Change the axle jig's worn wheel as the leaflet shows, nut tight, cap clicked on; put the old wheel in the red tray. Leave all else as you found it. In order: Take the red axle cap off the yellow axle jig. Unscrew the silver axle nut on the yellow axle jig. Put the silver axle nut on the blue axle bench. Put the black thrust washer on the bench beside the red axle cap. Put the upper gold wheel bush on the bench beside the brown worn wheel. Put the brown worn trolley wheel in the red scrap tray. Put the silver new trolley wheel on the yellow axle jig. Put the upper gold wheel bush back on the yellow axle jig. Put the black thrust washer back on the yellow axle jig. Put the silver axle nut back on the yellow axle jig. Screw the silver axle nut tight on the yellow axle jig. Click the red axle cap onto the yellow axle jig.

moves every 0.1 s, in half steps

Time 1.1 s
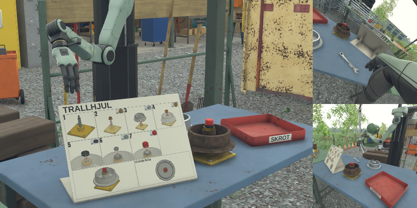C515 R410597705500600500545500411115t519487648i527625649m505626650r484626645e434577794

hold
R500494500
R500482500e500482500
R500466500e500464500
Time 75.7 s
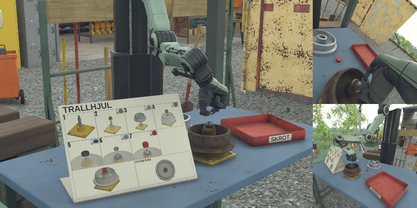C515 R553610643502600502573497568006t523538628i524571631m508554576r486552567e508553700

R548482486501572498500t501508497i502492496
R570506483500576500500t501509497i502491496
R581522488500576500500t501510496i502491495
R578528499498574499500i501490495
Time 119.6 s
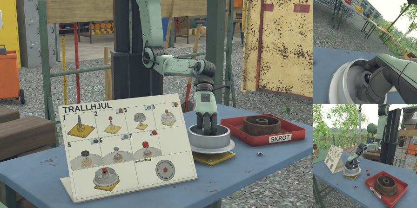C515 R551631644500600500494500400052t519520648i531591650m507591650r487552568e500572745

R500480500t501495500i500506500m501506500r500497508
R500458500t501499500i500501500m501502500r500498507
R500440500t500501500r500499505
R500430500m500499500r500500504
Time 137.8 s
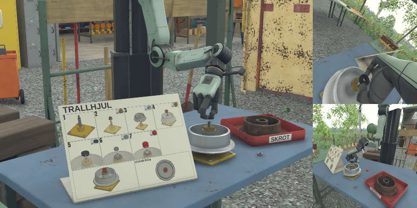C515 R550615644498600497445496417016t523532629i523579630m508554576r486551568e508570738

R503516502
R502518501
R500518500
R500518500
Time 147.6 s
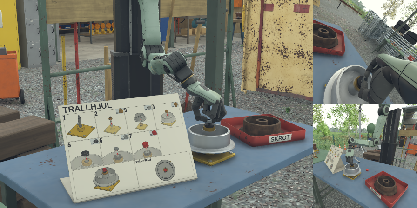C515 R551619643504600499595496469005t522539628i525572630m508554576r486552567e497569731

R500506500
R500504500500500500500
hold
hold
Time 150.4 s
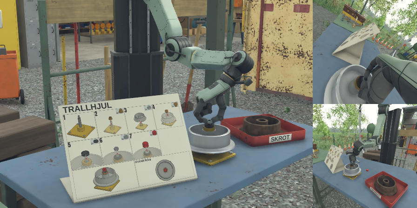C515 R550620645497600499401497484005t523539628i525572630m508554576r486552567e525559720

R500502500502536501500
R500502500502516501500
hold
hold
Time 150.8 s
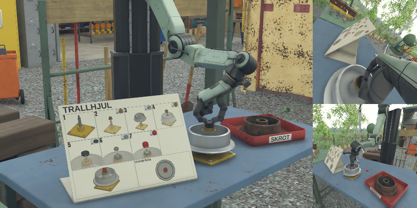C515 R551620645496600500400496496005t523539628i525572630m508554576r486552567e528556715

Rt501506498i500494498
R500502500501496498500t500502499i500498499
R498502499501482498500t500499500i500501500
R498502499500466500500
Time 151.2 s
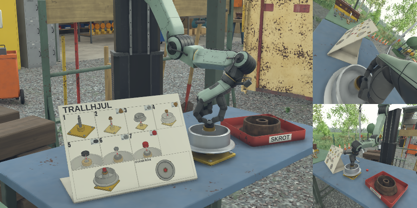C515 R550620644497600500401497486007t523538628i525573630m508554576r486552567e527557717

R498502499500448500500t500499500i500501500
R497500500500434500500t500499500i500501500
R497500500497428500500t500496500i500503500
R498500499497428500500t500496500i500503500
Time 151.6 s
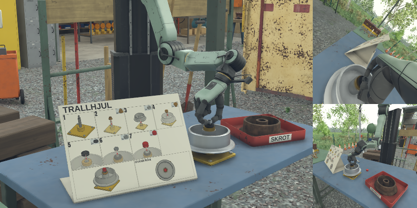C515 R550620644496600499419496441011t523535628i524576630m508554576r486552567e518565729

R498500499498428499500t500496500i500503499
R498500499498428499500t499500500i500502500m500499504r500498504
R497500498498428499500i499501500m500500507r500497507
R500500497498428499500m500500507r500497508
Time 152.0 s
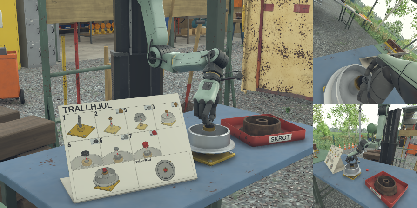C515 R550620644498600498462497407013t522534628i524578630m508553581r486549572e506570740

R500498497498432499500m500500507r500499507
R500498497498436499500m500499506r500500505
R500500497498438499500m500499505r500500504
R500500497500442497500r500500502
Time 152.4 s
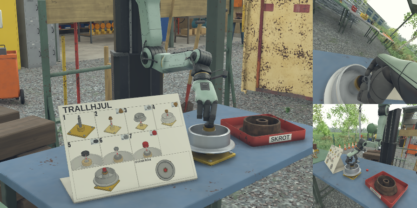C515 R550620643499600497510497401012t522534628i524578630m508552589r486548579e498572747

R500498497500444497500
R498498499500446497500
R500498500498448499500
R501500498498448499500
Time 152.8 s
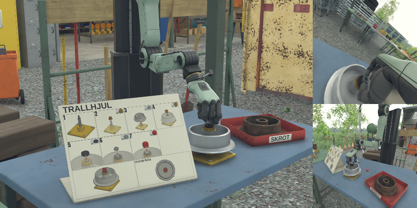C515 R550620643501600497550497413012t522534628i524578630m508552589r486548579e496573747

R501500498500446497500
R501500498501444498500
R502500497501442498500
R502500497501440498500
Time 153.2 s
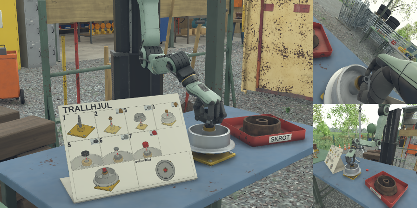C515 R551620643503600497582496443012t522534628i524578630m508552589r486548579e496572741

R501498498500436500500
R501498498502432501500
R501500498503430500500
R501500498503428500500
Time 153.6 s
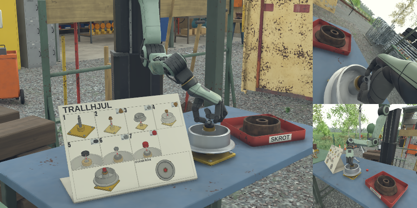C515 R551620643504600499600496492012t522534628i524578630m508552589r486548579e498568727

R501500498502428501500
R503498500502428501500
R503498502502428501500
R502498501502428501500
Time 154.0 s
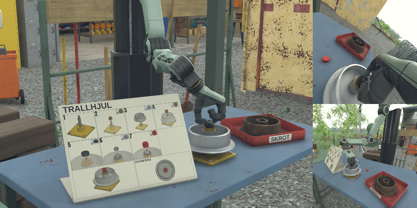C515 R552620643504600500589496545012t522534628i524578630m508552589r486548579e503560709

R502498501502428501500
R502498501502428501500
R500498503503436502500
R500498503502446504500
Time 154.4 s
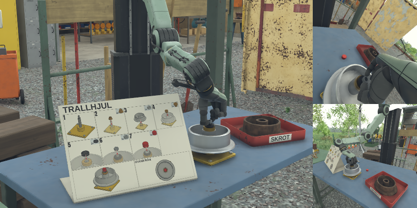C515 R552620643503600503555496583012t522534628i524578630m508552589r486548579e510548695

R500498503500462503500
R502498501500482503500
hold
R498498499500500500500
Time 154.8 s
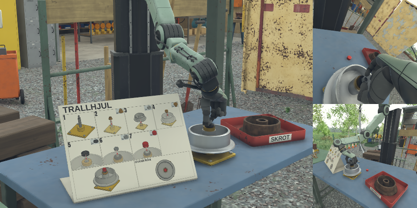C515 R552620644502600503544496590012t522534628i524578630m508552589r486548579e514543690

hold
hold
Rt500503500i500497500
R502502501500502500500t500505500i500496500
Ri500495500
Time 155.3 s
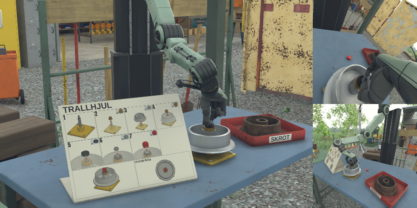C515 R552620644502600503545496589009t522536628i524576630m508552589r486548579e514544691

R500500500500504500500i501495500
R498498499500516500500t500497500i501495500
R498500499500532500500t500498500i500499500
R498500499500552500500t500503499i500497498m500500499r500500499
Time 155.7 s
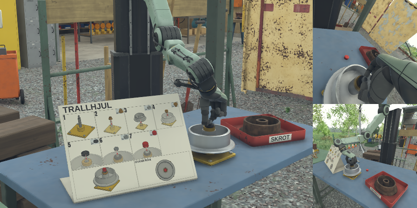C515 R552620643502600503556496583008t522536628i524572631m508552589r486548579e512547693

R498500499500566500500t501508497i501493496m500500496r500500496
R497500498500570500500t501510496i502490495
R498500499498572499500m500500496r500500496
R498500499498572499500t501510496i502489495m500500496r500500497
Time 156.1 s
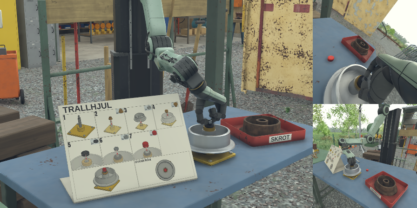C515 R552620643503600501590497543004t522538628i524571630m508552585r486548575e503558707

R497500500498572499500m500500496r500500497
R497500500498572499500m500500496r500501497
R497500500498572499500m500500496r500501497
R497500500500572500500
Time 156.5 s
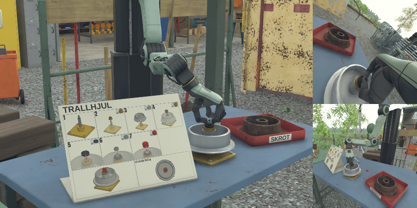C515 R551620643503600500599497489004t522539628i524571630m508552580r486549571e498567725

R497500500500570500500m500501497r500501497
R497500500498568499500
R499500502497566500500
R499500502497562500500m500501499r500502499
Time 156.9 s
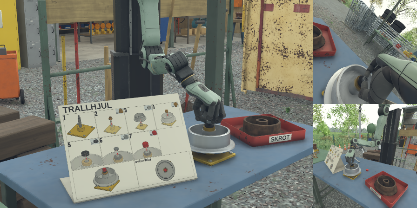C515 R551620643503600498580497441005t522539628i524571630m508553577r486550568e496571739

R499500502497558500500
R499500502499556502500
R499500502499554502500
R499500502499552502500
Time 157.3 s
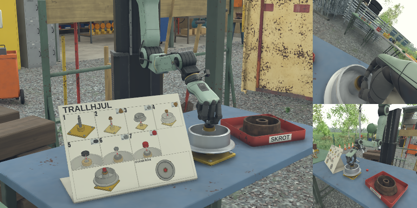C515 R550620643502600497548497412005t522539628i524571630m508554576r486552568e496573747

R499500502499552502500
R500500503499554502500
R500500503500556500500
R500500503500558500500
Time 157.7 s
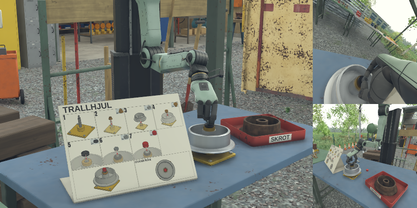C515 R550620643501600496508496400005t522539628i524571630m508554576r486552568e497573748

R500500503500560503500
R500500503502564501500
R500500503502568501500
R500500503502572501500
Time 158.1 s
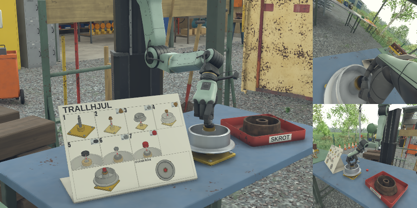C515 R550620644499600497460497408005t522539628i524571630m508554576r486552568e504571742

R500500503502572501500
R503500502502572501500
R503500502502572501500
R503500502502572501500
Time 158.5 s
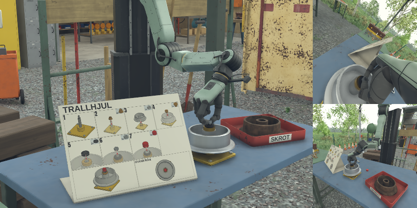C515 R550620644498600497417496444005t522539628i524571630m508554576r486552568e516566730

R503500502503572502500
R502500501504564501500
R502500501503554500500
R502500501503536500500
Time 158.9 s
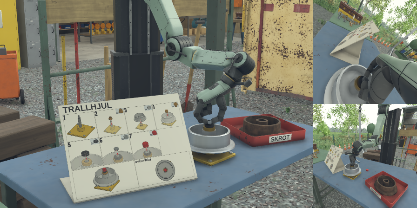C515 R550620645496600499401496489005t522539628i524571630m508554576r486552568e526557718

R500500500503514500500
hold
hold
Rt501507498i501493497
